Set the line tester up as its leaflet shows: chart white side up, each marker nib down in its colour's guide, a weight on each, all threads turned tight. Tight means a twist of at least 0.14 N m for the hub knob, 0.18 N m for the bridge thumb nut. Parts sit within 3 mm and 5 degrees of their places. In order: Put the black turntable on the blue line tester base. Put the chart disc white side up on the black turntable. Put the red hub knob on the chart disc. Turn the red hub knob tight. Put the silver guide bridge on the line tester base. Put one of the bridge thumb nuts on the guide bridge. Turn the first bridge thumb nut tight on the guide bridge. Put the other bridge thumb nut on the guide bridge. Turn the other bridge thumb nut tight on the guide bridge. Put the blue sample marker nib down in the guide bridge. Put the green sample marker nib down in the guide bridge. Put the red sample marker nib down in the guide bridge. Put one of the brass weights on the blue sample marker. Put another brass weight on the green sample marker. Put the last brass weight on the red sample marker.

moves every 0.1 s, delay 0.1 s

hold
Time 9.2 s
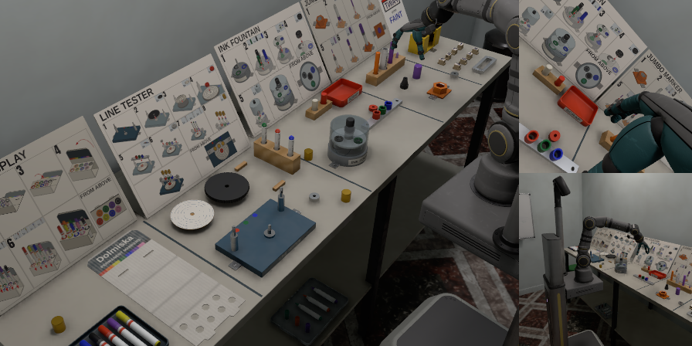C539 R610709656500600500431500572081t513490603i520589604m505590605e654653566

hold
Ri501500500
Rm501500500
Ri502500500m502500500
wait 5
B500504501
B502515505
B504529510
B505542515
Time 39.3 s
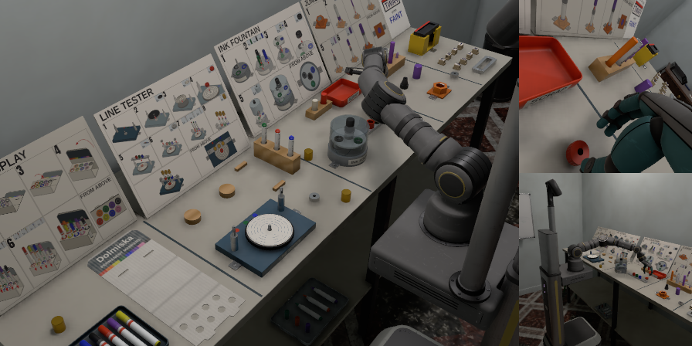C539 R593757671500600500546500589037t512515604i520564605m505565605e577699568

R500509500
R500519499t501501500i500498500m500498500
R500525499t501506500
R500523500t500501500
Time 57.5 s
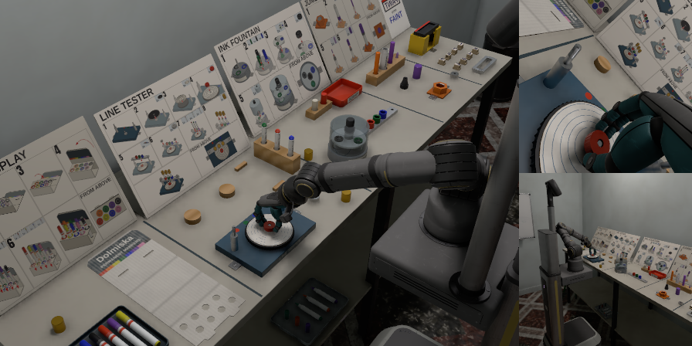C539 R506757521500600500423500563027t513520604i520559605m506560605e591676475

Rt500499500i500493499m500495500
hold
Ri500495500m500495500
Rt500502500i500499500m500499500
Rt501511498i499495498m500496498
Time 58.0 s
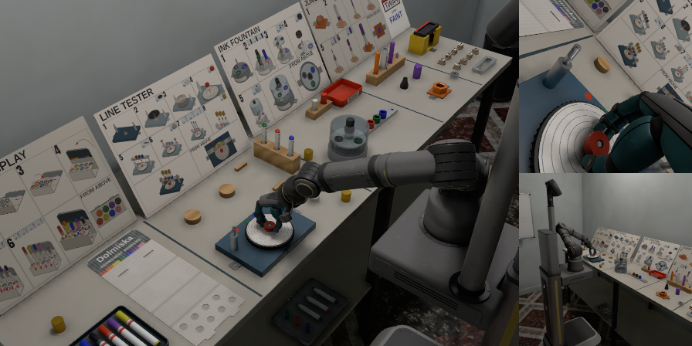C539 R506757521500600500423500563025t513518604i520555606m506556605e591676476

Rt502522494i498490497m499491496
Rt503528490i498486495m499487494
R501499501500502500500
R500499501500511500500t503527490i498484495m500486494
R500499501500521500500
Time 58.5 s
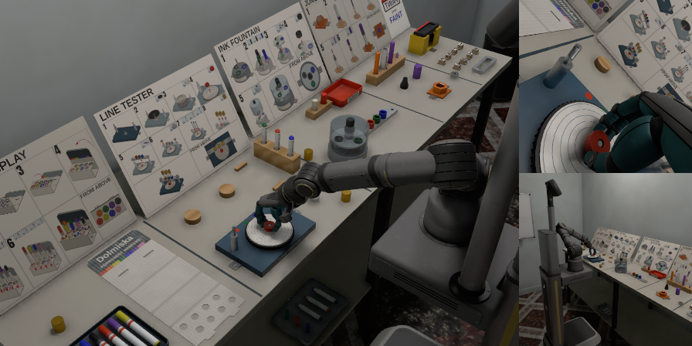C539 R506757521500600500423500564020t513522604i520555605m505555605e591676475

R500499501500528500500
R501499501500531500500
R501500501500531500500
R501500501501531500500t508527490i497486495m498485494
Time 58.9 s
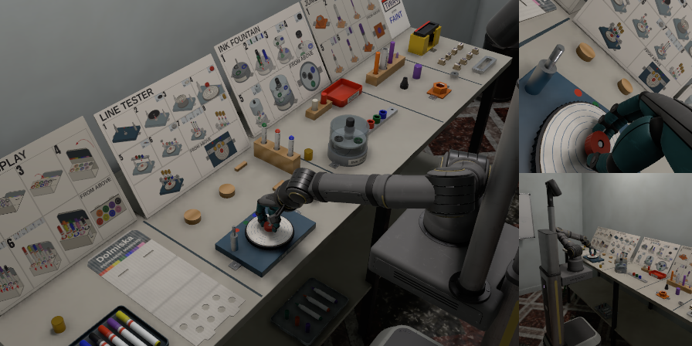C539 R506757521500600500444500583019t509522604i521553605m506555605e590688467

R502500501500531500500
R502499501500532500500t511527489m498484493
R502500502500532500500e480524504
R502500501500530499500
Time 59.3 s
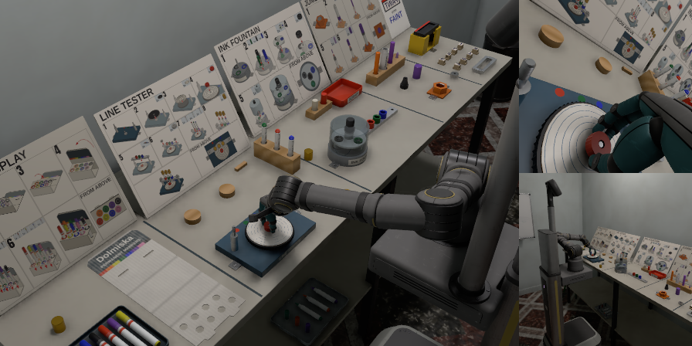C539 R505757521500600500479500598019t507523604i521553605m505556605e585698465

R500499501500521500500
R500499501t513527490i496485494m500486494
hold
Rt515527490
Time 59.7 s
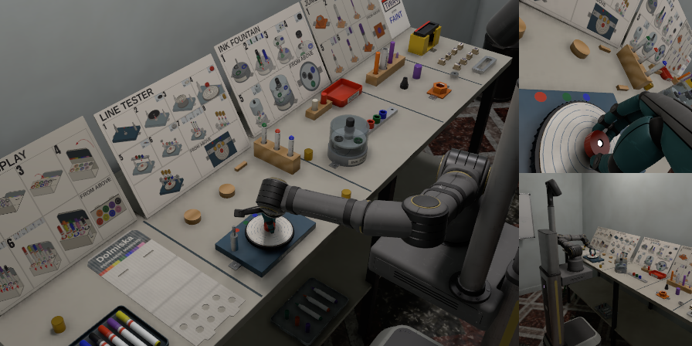C539 R506757521500600501507499600018t506523603i521553605m504554605e580704466

Rt516527489
Rt512521494i498488496m500490496
Rt501508498i499496499m500496499
Rt495500499i500501500m500501500
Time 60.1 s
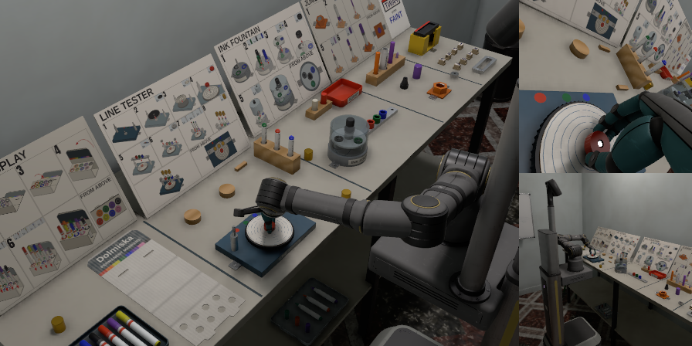C539 R506757521500600501507499600019t511522604i520553605m505554605e580703467

Rt495500499i500502500
Rt497499500i500502500m500501500
Rt498498500i500502500m500502500
Rt499497500i500504500m500504500
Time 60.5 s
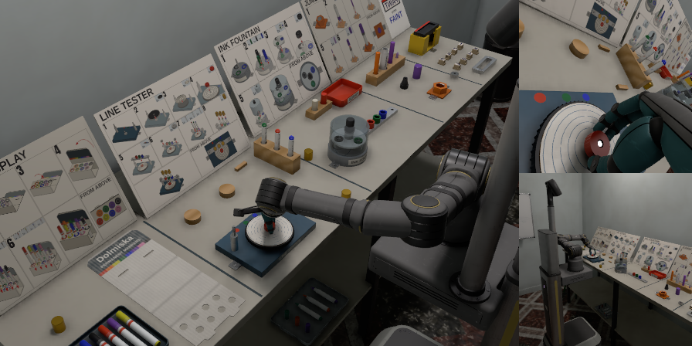C539 R506757521500600501507500600023t507520604i521556606m505557606e580703467

Rm500503499
Rt500498500m500501500
R500500501t503500500i499501500
R500500501500497500500t505501500
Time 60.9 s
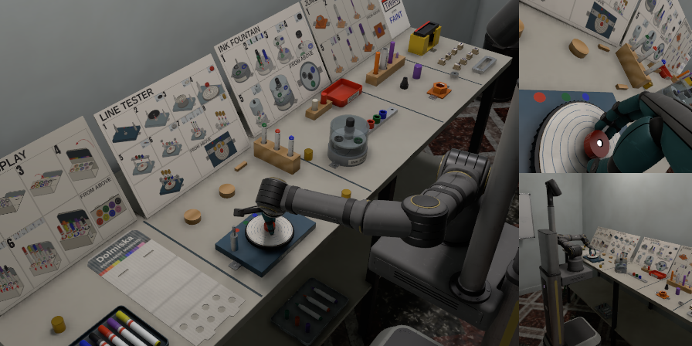C539 R506757521500600500507500600029t506518604i521560606m505560605e580703467

R500500501499479500500t505501501
R500499501499458500500
R501499501500443500500t502501501e531459497
R501499501501442500500
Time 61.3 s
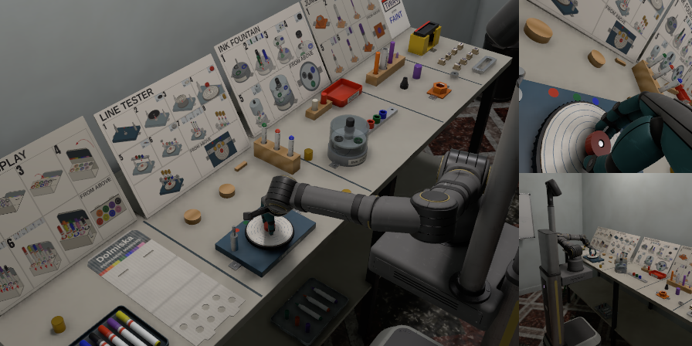C539 R506757521500600499476501597028t511518605i520560606m505559606e584699465

R501500501501459500500
hold
hold
Rt501504500i500496500m501497500
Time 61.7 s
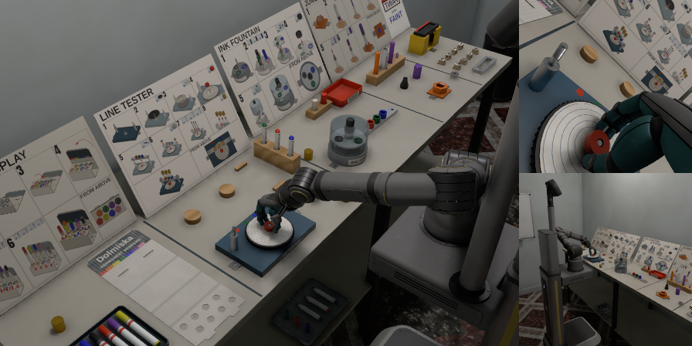C539 R506757521500600500436500577028t512519605i520560606m505559606e591685468

Rt501506500i500494500m501495500
Rt501506500i500494500m500494500
Rt500501500m500499500
Rt501512496i499494498m499494497
Rt502524492i499489496m499489495
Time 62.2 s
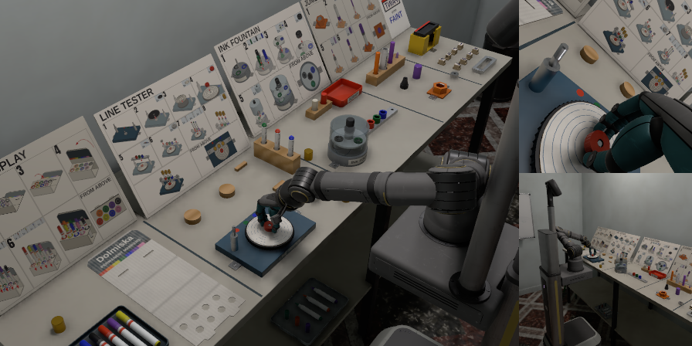C539 R506757521500600500436500577022t513521605i520556606m505557606e591685468

R500500501500502500500t503532486i498485494m499485493
R500499502500510500500t503530488
R500499502500520500500t503530487
R500499502500528500500
R500499502500531500500
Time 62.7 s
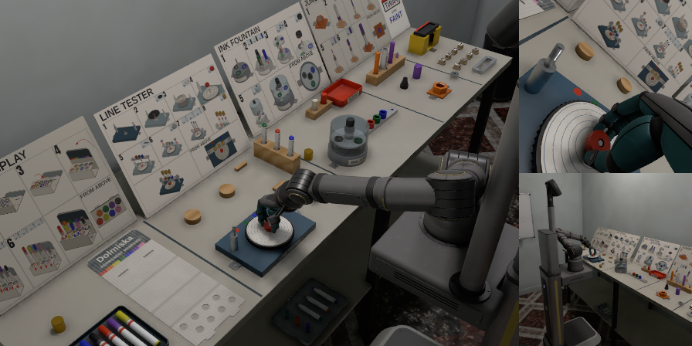C539 R506757520500600500445500583019t512523605i520555605m504555605e590689467

R501499502500532500500
R501499502500532500500
R502499502500532500500t511529488m500484494
R502499502500530500500e480519507
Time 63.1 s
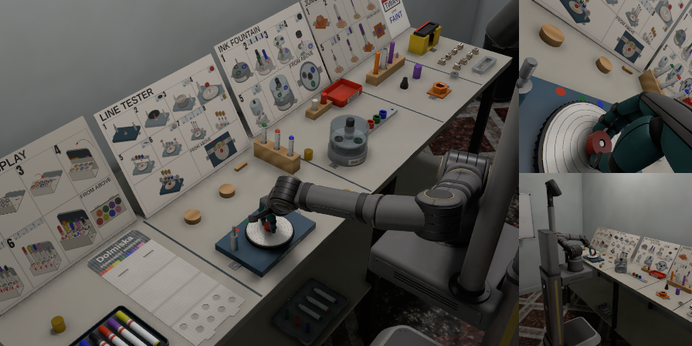C539 R505757520500600500479500598018t505525604i521553605m505557605e585699465

R503499502500522500500t515528488m499483493
R503499502t517528488
hold
Rt518529488i496485495m500487494
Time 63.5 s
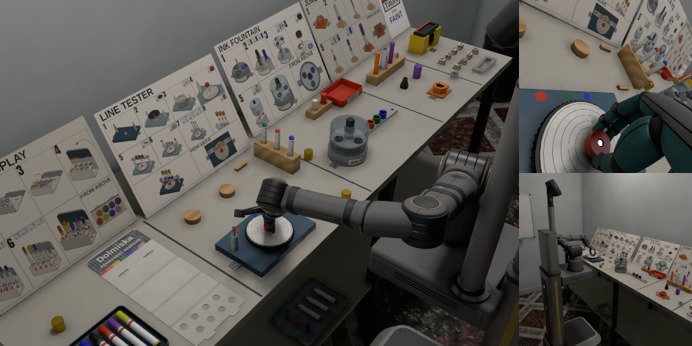C539 R506757521500600500507500600016t504525603i521554605m504554605e580704466

hold
Rt513522492i497488496m500490496
Rt505508499i499496499m500496499
Rt499500500i501500500m499500500
Rt500499500i500501500m500501500
Rt501499500i500502500m500502500
Rt501498500i500503500m500502500
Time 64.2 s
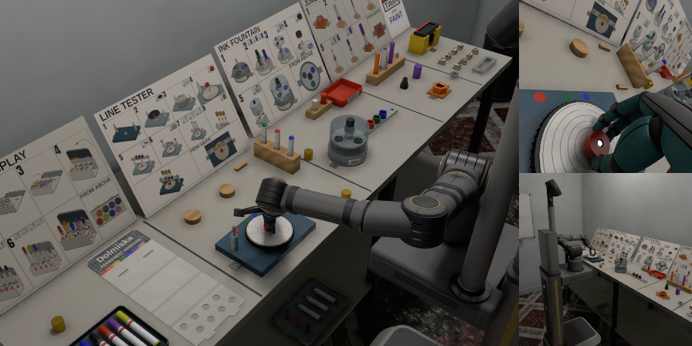C539 R506757521500600500507500600020t503523604i522555605m504556605e580704467

Rt503494500i500506500m500505500
Rt507493501i499506500m501505500
Rt507496501i499503500m501503500
Rt506499501i499500500
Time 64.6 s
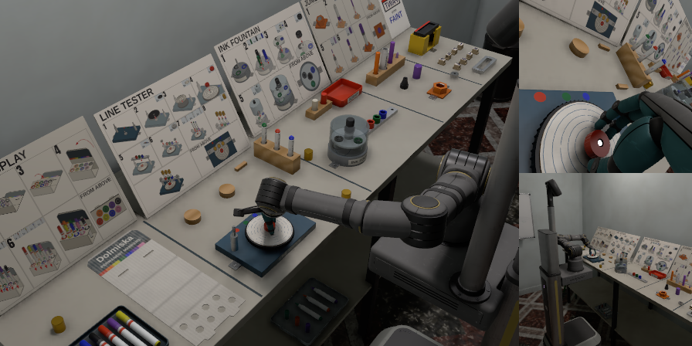C539 R506757521500600500507500600031t507517604i521561605m504561606e580704467

Ri499499500
Rt502501500
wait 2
R500491501
R500481502t501498500i500503500m501502500
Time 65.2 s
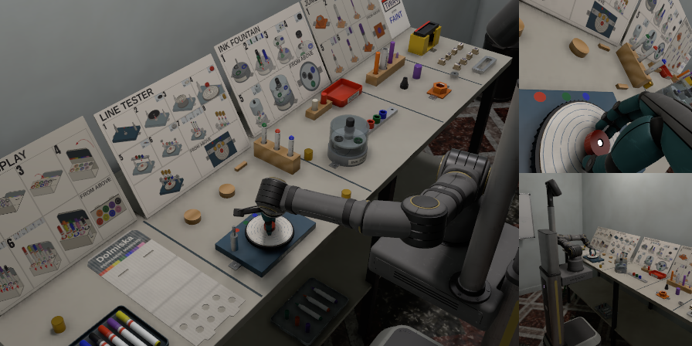C539 R506757521500600500507500600030t512518605i520561605m505561606e580704467

R500471509500498500500t501496500i500504500m501504500
R501465518500495500500
R505463532500493500500
R510463544500492500500t500499500e501477509
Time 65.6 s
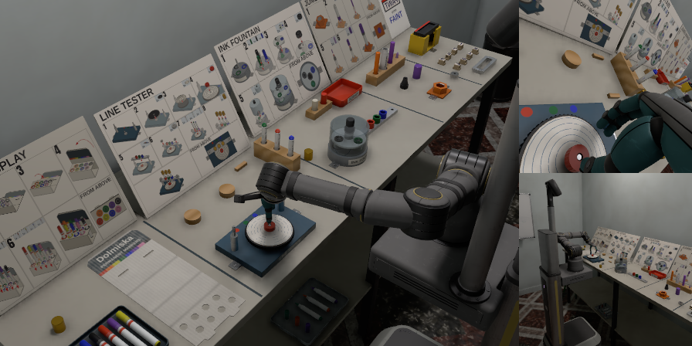C539 R506747524500600500504500600037t513515605i520564605m506565606e580699468

R516467553500491500500e501476510
R520472556500491500500e501475512
R523476557500491500500e500474515
R524480558500491500500
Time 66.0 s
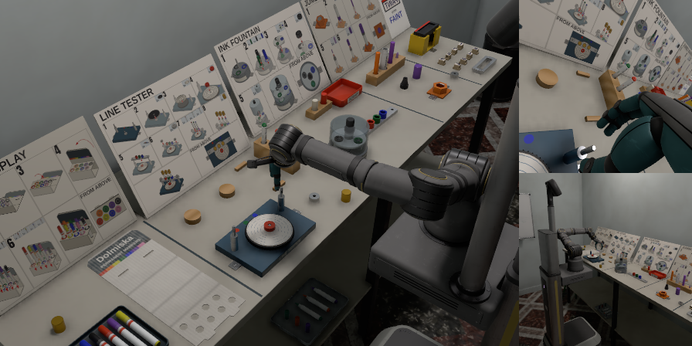C539 R511736542500600500493500600038t513514605i520565605m506565606e581691471

R526483559501491500500
R527485559501490500500
R529487558501490500500
R530488558500490500500
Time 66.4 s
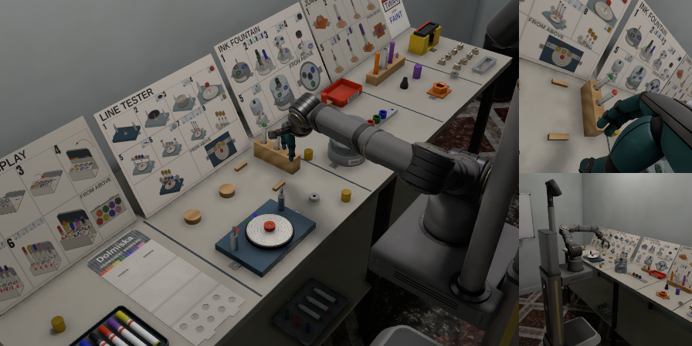C539 R520730563500600500481500598038t513514605i520565605m506565606e581680479

R531490558500491500500
R532492558500491500500
R534493556501491500500
R535495556501490500500
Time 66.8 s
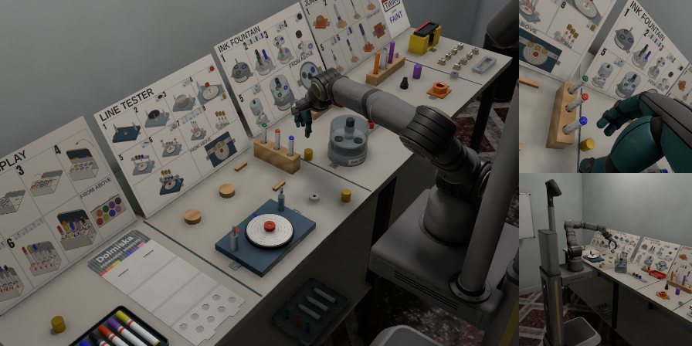C539 R531726583500600500470501595038t513514605i520565605m506565606e582669492

R536496555500490500500
R537498555500490500500
R538499553500490500500e522483551
R540501552500490500500e521488549
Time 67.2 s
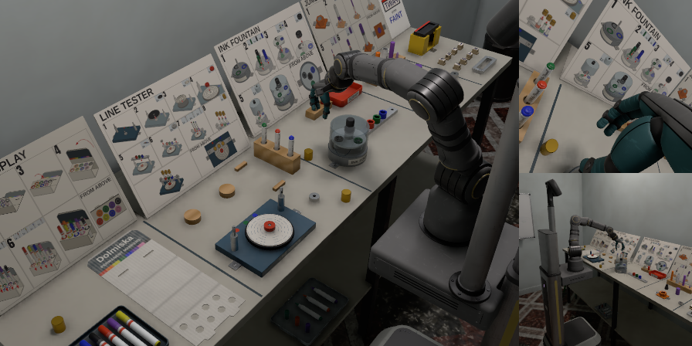C539 R543725603501600499458501591038t513514605i520565605m506565606e588659510

R541502551501490501500e517494546
R542504551501490501500
R543506550501490500500
R544509549500490500500
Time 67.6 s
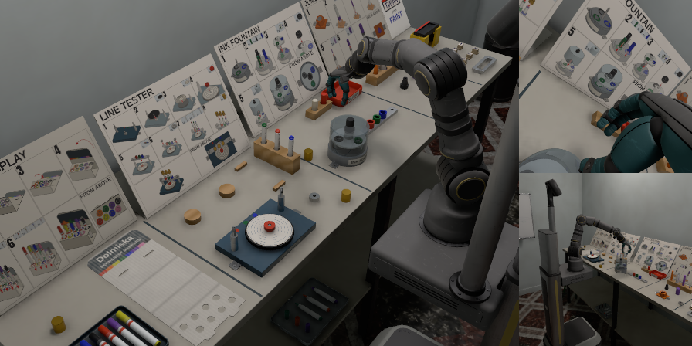C539 R557726621500600500447500585038t513514605i520565605m506565606e594656526

R546513547500490500500
R547517546500490501500
R547521543501490500500
R546526540501490500500e502525548
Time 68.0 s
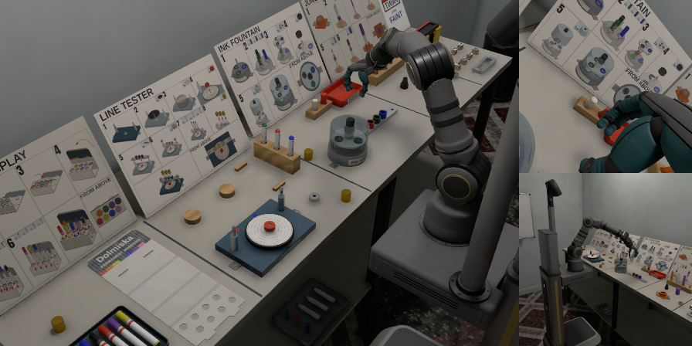C539 R573731637500600499437501577038t513514605i520565605m506565606e593660542

R543534533501490500500
R539541527501491500500
R530541516500492501500
R521536507500494500500
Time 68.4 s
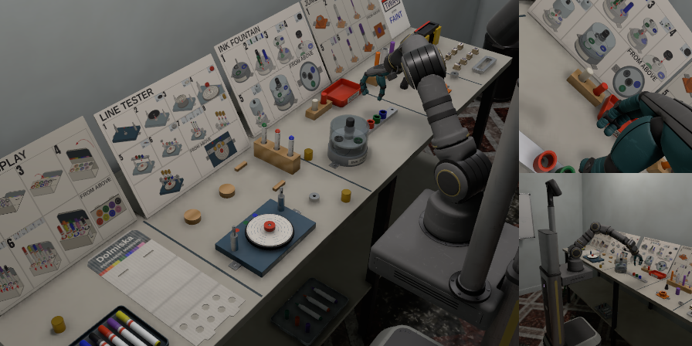C539 R588743649500600500428500569038t513514605i520565605m506565606e594669559

R511525501500496500500
R506515499
R502506499501499500500
hold
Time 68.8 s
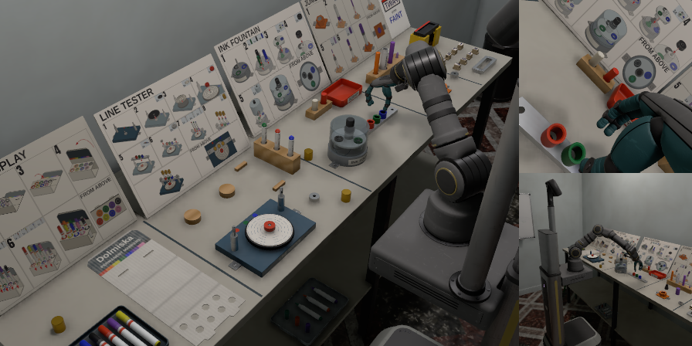C539 R592752650500600500425500566038t513514605i520565605m506565606e597674565

hold
R500500500
hold
R500502500
R500512500
R500523499t500503500i500497500m500497500
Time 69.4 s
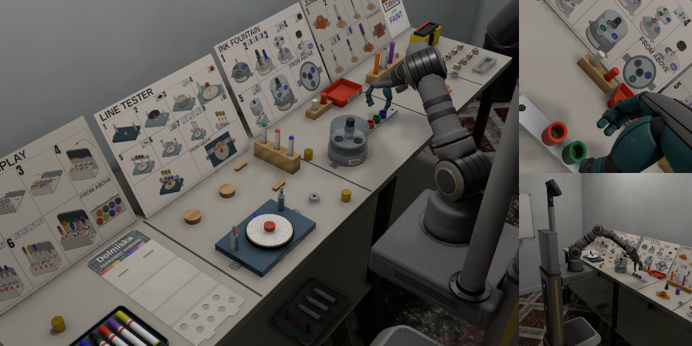C539 R592752650500600500424500565038t513514605i520565605m506565606e597674565

R500528499t500505499i500498500m500497499
R500526499t500503500i500498500m500497500
R500518500t500505499i500498499m500497499
R500511500t500510498i499495499m499495499
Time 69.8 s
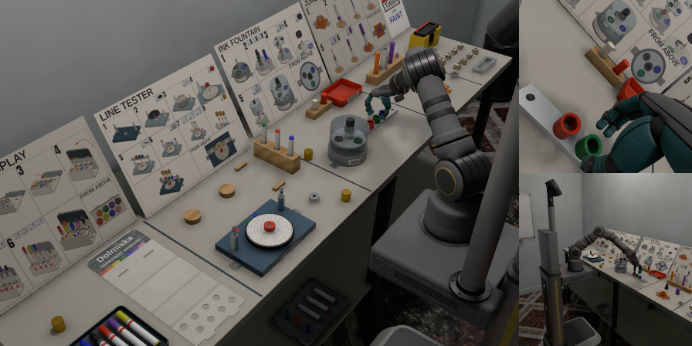C539 R592761650500600500424500565032t513517604i520563605m506562605e597677568

Rt500499500i500499500m499500500
Rm500501501
Rt500494501
Rt500502500i500496500m500496500
